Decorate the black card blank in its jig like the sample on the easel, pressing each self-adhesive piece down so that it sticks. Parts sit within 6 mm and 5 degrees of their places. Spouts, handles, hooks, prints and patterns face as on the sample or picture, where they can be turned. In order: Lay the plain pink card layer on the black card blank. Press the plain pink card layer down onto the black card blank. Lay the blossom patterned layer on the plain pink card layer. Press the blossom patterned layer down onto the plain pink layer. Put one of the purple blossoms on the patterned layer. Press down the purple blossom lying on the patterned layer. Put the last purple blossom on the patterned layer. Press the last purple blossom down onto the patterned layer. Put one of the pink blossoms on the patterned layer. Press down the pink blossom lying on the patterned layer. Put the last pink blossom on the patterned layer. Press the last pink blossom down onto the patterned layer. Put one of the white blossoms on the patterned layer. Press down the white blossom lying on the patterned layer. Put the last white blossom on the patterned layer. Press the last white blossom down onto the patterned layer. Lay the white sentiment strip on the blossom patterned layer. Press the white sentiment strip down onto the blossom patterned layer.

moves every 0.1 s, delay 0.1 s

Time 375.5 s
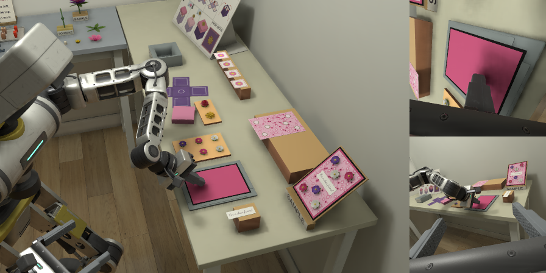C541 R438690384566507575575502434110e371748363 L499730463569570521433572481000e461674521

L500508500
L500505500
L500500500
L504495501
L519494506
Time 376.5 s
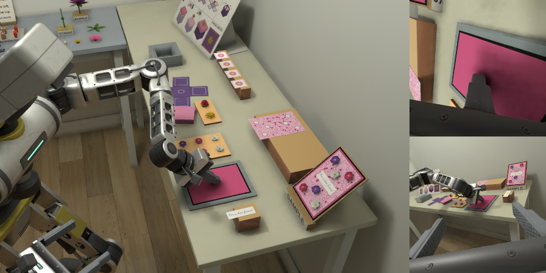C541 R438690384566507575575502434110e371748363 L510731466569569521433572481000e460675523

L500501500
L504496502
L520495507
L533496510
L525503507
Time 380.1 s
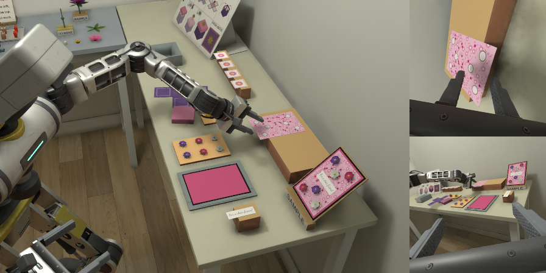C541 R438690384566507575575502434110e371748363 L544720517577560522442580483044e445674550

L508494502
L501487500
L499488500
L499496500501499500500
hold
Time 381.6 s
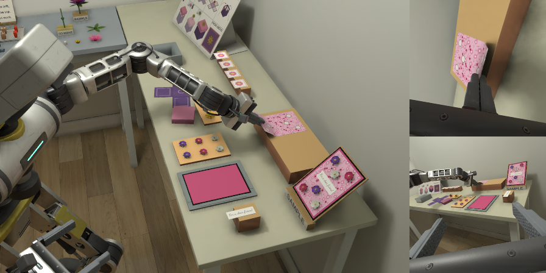C541 R438690384566507575575502434110e371748363 L547717518577560523443580483000e447673547

L497467497e497486501
L495460494e497482500
L488461485500500501500
L481468476499500502500
L474480467499500502500
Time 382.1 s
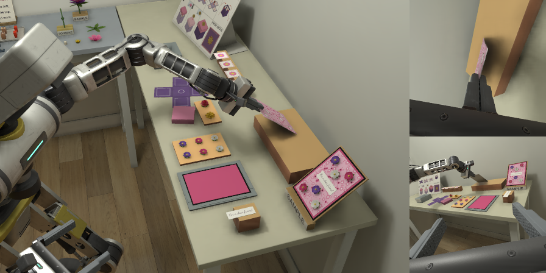C541 R438690385566507575575502434110e371748363 L543698513576561523442580483000e446666548

L470491461499500502500
L469500459500500502500
L469504459500500502500
L469506459499500502500e509492484
L469509460499500503500
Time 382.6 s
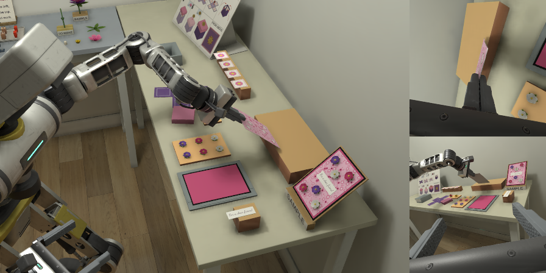C541 R438690384566507575575502434110e371748363 L526695492574563522439577482000e448662543

L469511461
L469513461499500502500
L469514461499500502500
L471514463500500503500
L477511471
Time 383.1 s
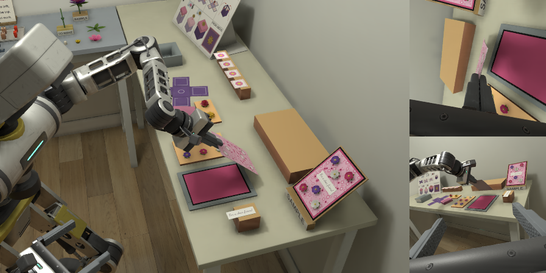C541 R438690384566507575575502434110e371748363 L509702471572566521436575481000e455660531

L485507481499500501500
L492504491
hold
hold
hold
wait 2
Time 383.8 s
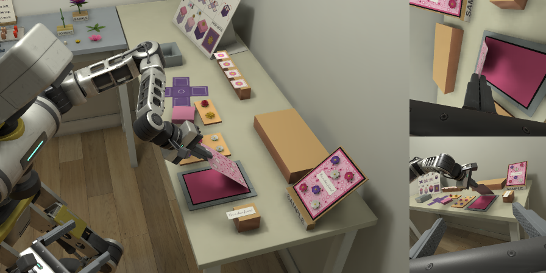C541 R438690384566507575575502434110e371748363 L503705464571568521435574481000e458661524

L501500500
hold
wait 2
L496507499
L492515498e501501498
L489521498e502504496
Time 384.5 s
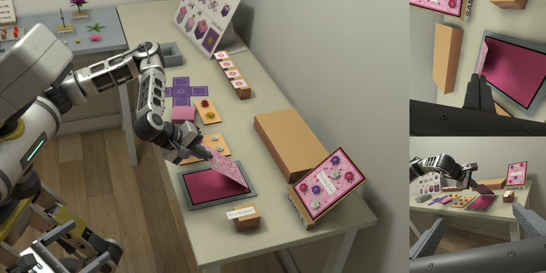C541 R438690384566507575575502434110e371748363 L503706463571568521435574481000e458661524

L487524497500500501500
L488526497
L490526497
L492525498
L494523499
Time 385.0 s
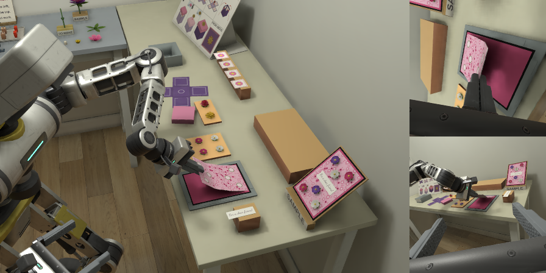C541 R438690384566507575575502434110e371748363 L497719462570568521434573481000e460666521

L497518499
L499512499
hold
L499502500
hold
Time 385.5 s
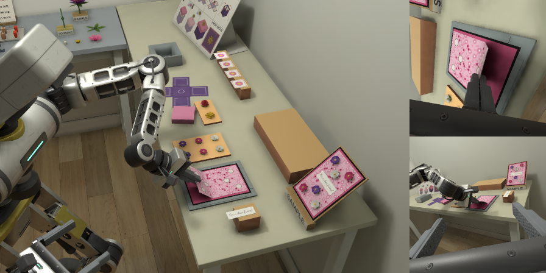C541 R438690384566507575575502434110e371748363 L495727462570568521435573481000e461670519

hold
L499503500500500501514
L498505500
L497507499
L497508499
L498506499
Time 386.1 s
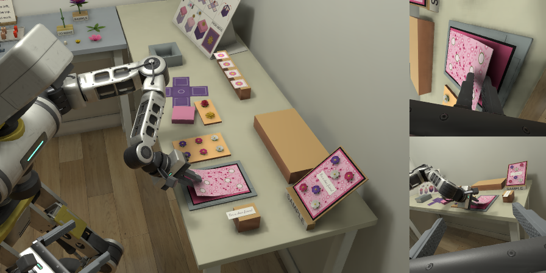C541 R438690384566507575575502434110e371748363 L494728461570568521435573481014e461671519

L499503499
L496503499
L492502498
L488501496
L486501496
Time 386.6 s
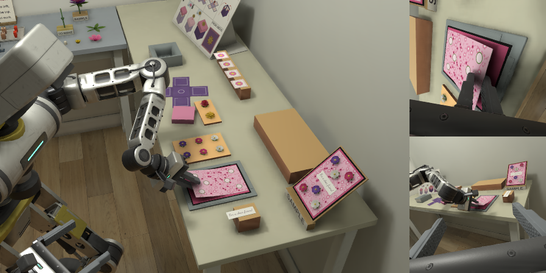C541 R438690385566507575575502434110e371748363 L493730461571567521435574481013e462672518

L487499496
L489497497
L494497498
hold
hold
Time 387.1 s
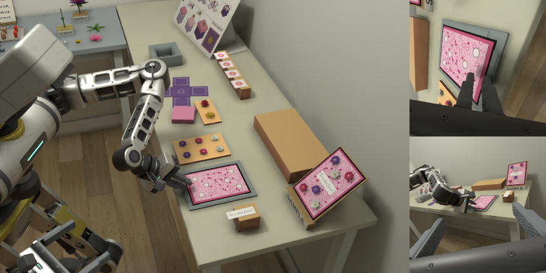C541 R438690384566507575575502434110e371748363 L487729459570568521434573481014e462672516

L506500502500500500486
L513500504
L521501506500500501500
L524501507
L521501507499500501500
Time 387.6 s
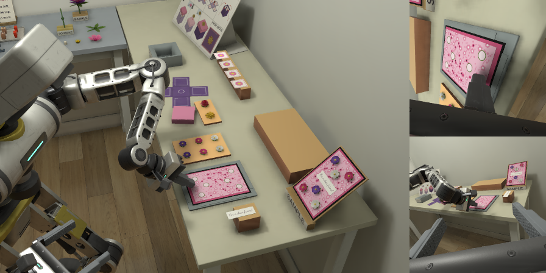C541 R438690384566507575575502434110e371748363 L492729461569569521434573481000e461671518

L516502505
L509505502
L502508501
L500508500
hold
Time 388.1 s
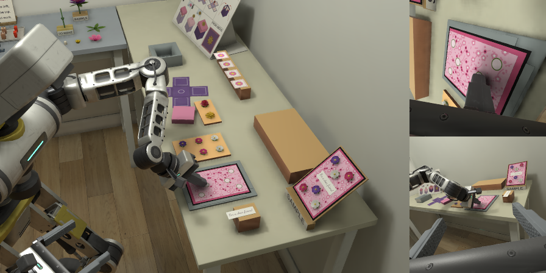C541 R438690384566507575575502434110e371748363 L499731463569569521433572480000e461673521

L500501500
L504495501
L519494505
L533497509
L525504508
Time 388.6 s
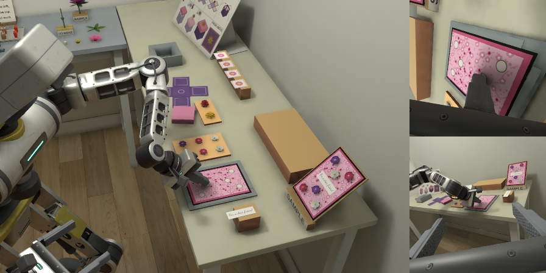C541 R438690384566507575575502434110e371748363 L503730464569570521433572480000e461672522

L509508503e500501501
L500508500e501501497
hold
L500501500
L503496501
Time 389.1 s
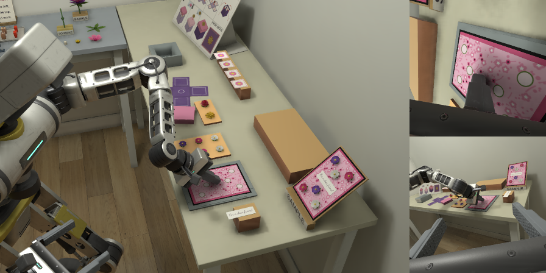C541 R438690385566507575575502434110e371748363 L510731466569569521434572480000e460672523

L519494505
L533497510
L525504508
L509508503
L500508499
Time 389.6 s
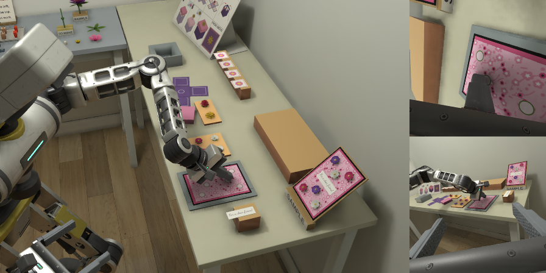C541 R438690384566507575575502434110e371748363 L519730469569570521433572480000e460672524

L499507499
L499507499
hold
hold
L499497500500501502530
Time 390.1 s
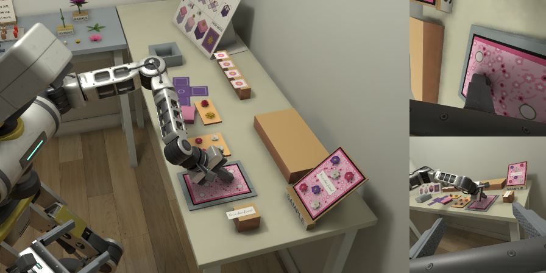C541 R438690385566507575575502434110e371748363 L520731469570569521434573480000e460673523

L497488502499500503500
L485490510496496507500
L476494520494492511500
L474496526492490513500
L473499527491490514500
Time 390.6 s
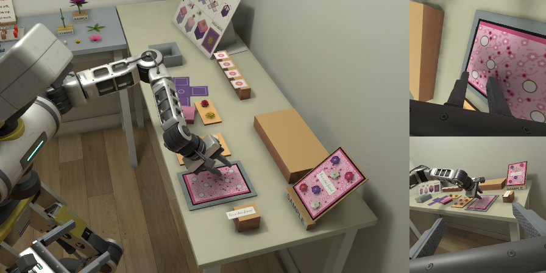C541 R438690384566507575575502434110e371748363 L513726475559578521428563471030e458671529

L472500527491490514500e484497528
L472500527492490514500
L473501527492490514500
L473501527492490514500
L473501527492490514500
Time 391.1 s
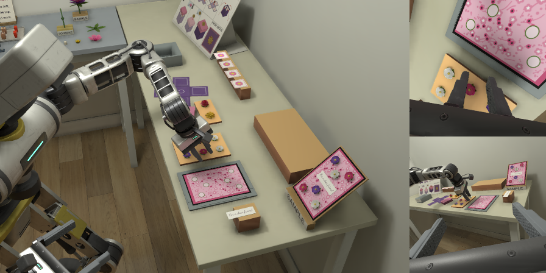C541 R438690384566507575575502434110e371748363 L498727490533593515423536448030e449670544

L473500526492490514500
L473501527492490514500
L474501526492490514500
L477501523493491512500
L482500518495493509500
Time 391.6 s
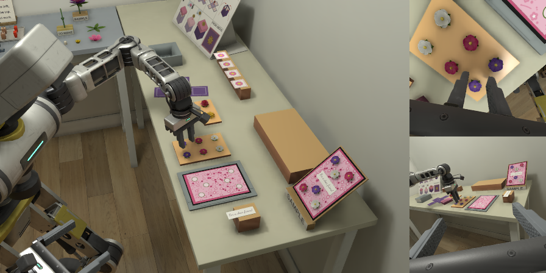C541 R438690384566507575575502434110e371748363 L484727504506600504428507430030e437673558

L490500510497496505500
hold
hold
hold
L503504499500501500500
L505508498500502500500
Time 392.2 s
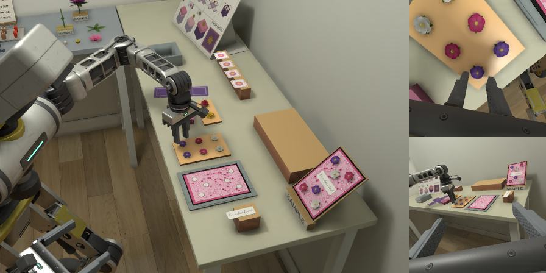C541 R438690384566507575575502434110e371748363 L480727508500600500432500427030e432675562

L503510499
L501510499
L500508500
L500507500
hold
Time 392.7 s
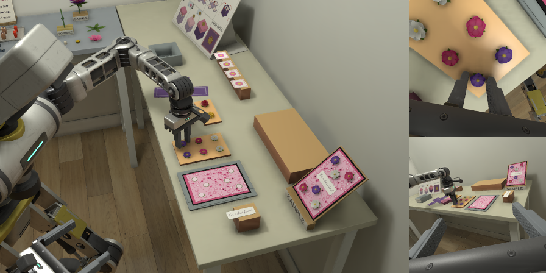C541 R438690384566507575575502434110e371748363 L481732508500600500431500428030e433676561

hold
L500500500
L500500500500500500497
hold
L500500500500500500497
